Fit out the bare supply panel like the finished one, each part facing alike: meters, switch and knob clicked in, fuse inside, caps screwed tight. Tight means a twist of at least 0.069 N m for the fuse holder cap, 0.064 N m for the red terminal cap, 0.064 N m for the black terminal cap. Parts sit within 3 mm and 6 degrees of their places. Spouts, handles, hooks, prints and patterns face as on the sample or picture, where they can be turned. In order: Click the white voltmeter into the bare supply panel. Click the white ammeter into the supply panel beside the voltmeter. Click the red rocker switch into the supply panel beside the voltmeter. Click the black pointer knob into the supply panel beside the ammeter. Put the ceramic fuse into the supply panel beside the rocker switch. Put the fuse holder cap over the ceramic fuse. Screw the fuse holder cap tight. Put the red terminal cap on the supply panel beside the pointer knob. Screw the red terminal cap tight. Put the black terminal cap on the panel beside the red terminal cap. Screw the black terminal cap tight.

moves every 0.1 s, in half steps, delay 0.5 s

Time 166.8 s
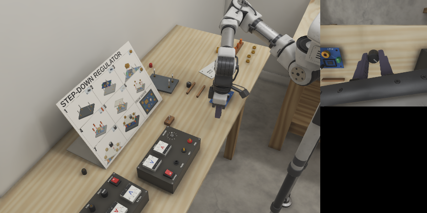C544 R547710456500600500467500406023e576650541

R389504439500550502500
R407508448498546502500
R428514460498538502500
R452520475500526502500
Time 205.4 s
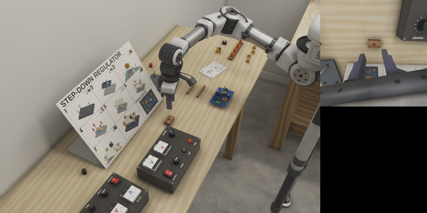C544 R502707472499600499500499400037e566656534

R477500607500408502500
R475500607502410500500
R473500606502412500500
R470500602502414500500
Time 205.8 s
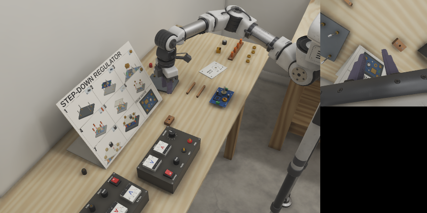C544 R499707492500600500556500417037e572660542

R471500604502418500500
R471500604502422502500
R471500604500426502500
R469502605502430500500
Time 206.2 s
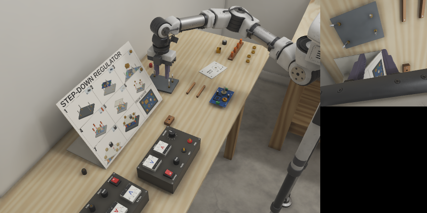C544 R494707514500600500595500468037e576663547

R468508603502436500500
R471518594502442502500
R476532583502450502500
R483550557502460500500
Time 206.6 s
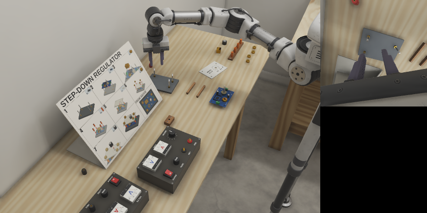C544 R487707539500600499596500529037e576665547

R490562529502470500500
R494558509502482502500
R496542503
R500522500
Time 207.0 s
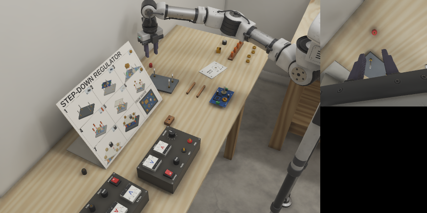C544 R483710556500600499580500561037e570666542

hold
hold
hold
R500508500
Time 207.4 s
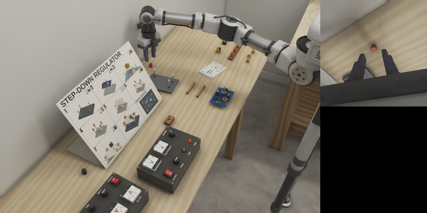C544 R481722560500600500570500572037e569672542

R500520500
R500530502
R500532500
R500530500
R500524500
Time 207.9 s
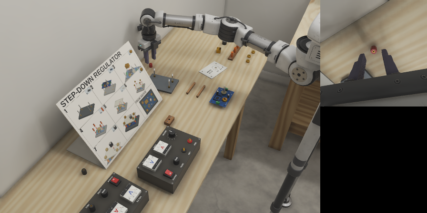C544 R481723560500600500570500571037e569673542

R500514500
hold
hold
R500500500500500500463
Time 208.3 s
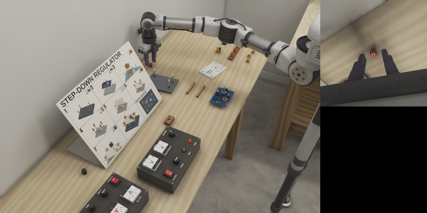C544 R481729560500600500570500571037e570676543

hold
hold
hold
hold
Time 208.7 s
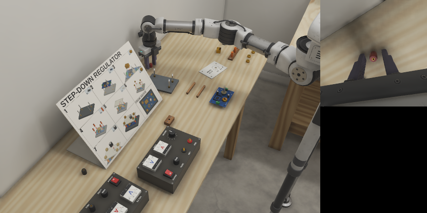C544 R482731560500600500570500571037e570677543

hold
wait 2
R500484500
R500464500
R500434498
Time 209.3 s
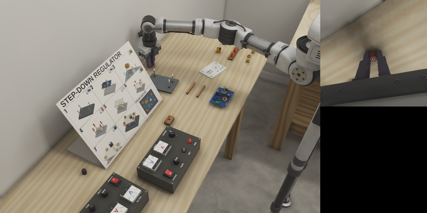C544 R482731560500600500570500571016e570677543

R501414496
R504410481500494498500
R512420461500484498500
R519442426500476500500
R528464400500470500500
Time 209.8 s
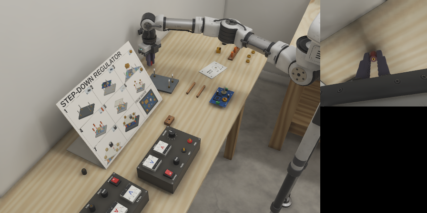C544 R481724560500600500570500571016e570673542

R534484379498464498500e527502523
R536496370498460498500
R537502366498456498500
R539502363500452498500
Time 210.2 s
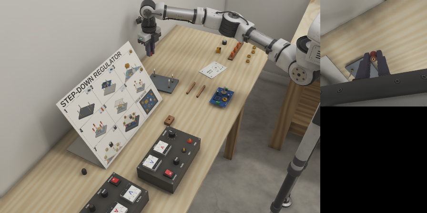C544 R484707549499600501560500580016e572665543

R539502363500450498500
R537502364498448500500
R537502364498446498500
R537502364498446498500
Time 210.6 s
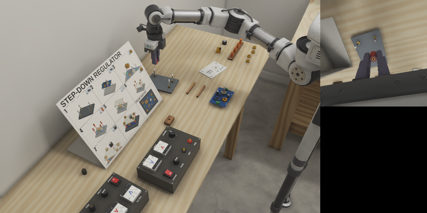C544 R491705526500600501538500592016e576665547

R537500364500446500500
R539500365500446500500
R539500365500446498500
R537500366498448498500
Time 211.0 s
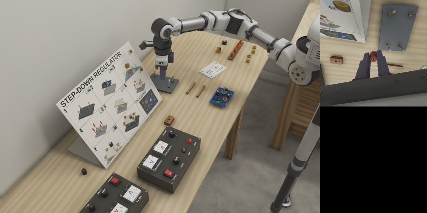C544 R500705494500600500497500600016e573665544

R535500366498452500500
R536500370500456500500
R535502376500458500500
R532504389500462500500
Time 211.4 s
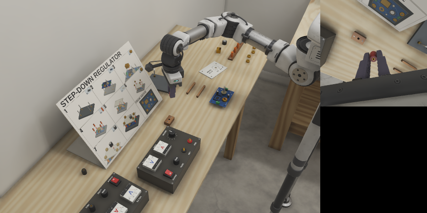C544 R506705470500600501463499593016e564664535

R526508409498466500500
R519512426498472500500
R514518450500482500500
R508522470500490500500
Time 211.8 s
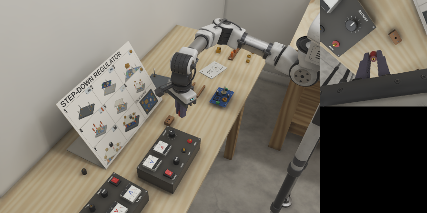C544 R514705442500600501435500576016e555664520

R503516487
R501506496
hold
hold
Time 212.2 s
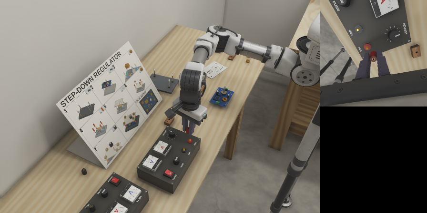C544 R518708426500600501420500561016e549665509

R500500500
R500504500
R500506500
R500510500
R500512500
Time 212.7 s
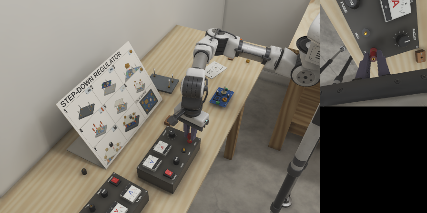C544 R519710424500600500420500560016e549666508

R500512500
R500512502
R500516502
R500514500
R500512500
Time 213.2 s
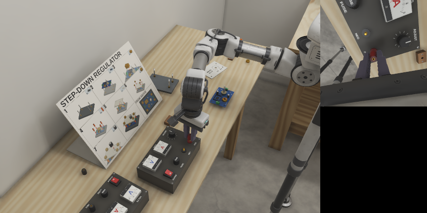C544 R519712424500600500420500560016e549667508

R500500500
hold
hold
hold
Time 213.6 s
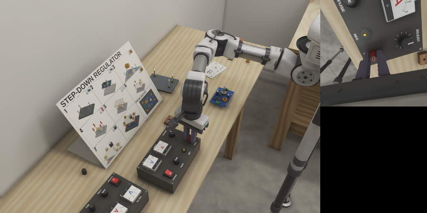C544 R519714425500600500420500560016e549667508

hold
hold
R500502500500548500500
R500502500500594498500
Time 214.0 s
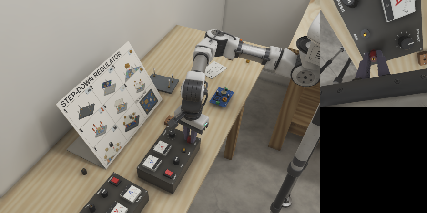C544 R519714425500600500420500560016e549667508

R500502500500616498500
R500502500500618498500
R500502500498620500500
R498502500498620500500
R498502500498620498500
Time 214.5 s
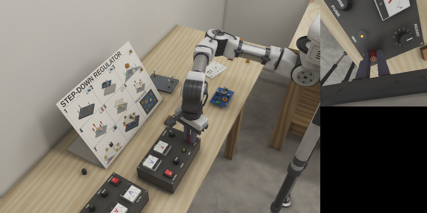C544 R519714425500600500443500582016e549666508

R498502500498620498500
R498502502498620500500
R498502502498620500500
R500502502500620500500
